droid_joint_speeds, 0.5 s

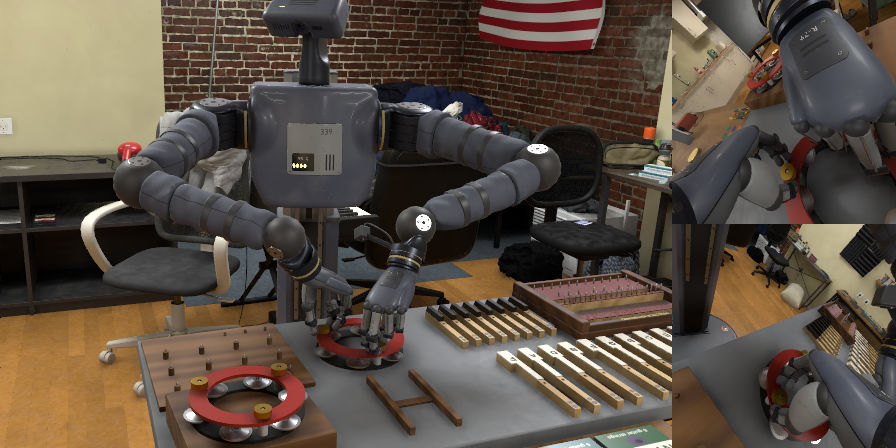R joints 77 24 -95 86 115 -64 -73, 450 2 47, 0 0 -100, -58 82 0, 28, tips 15 26 124, 24 68 125, 6 69 125, -10 40 66, -21 39 59. L joints 81 43 -102 109 50 -46 48, 528 95 47, 0 0 -100, -82 57 0, 28, tips 15 -26 124, 24 -69 125, 6 -68 125, -10 -40 66, -21 -39 59. Torso joints 672. Base. Camera 1655 -98 584, -96 9 -27, 9 100 3

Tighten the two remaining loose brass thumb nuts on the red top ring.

[0.00, 0.00, 0.00, 0.00, 0.00, 0.00, 0.00, 0.78, 0.001, -0.001, 0.001, 0.000, -0.012, 0.000, 0.000, -0.015, 0.000, 0.000, 0.000, 0.000, 0.000, 0.000, 0.000, 0.00, 0.00, 0.00, 0.00, 0.00, 0.00, 0.00, 0.82, 0.000, -0.010, 0.000, 0.000, 0.011, 0.000, 0.000, 0.012, 0.000, 0.000, 0.000, 0.000, 0.000, 0.000, 0.000, 0.000, 0.000, 0.000, 0.000]
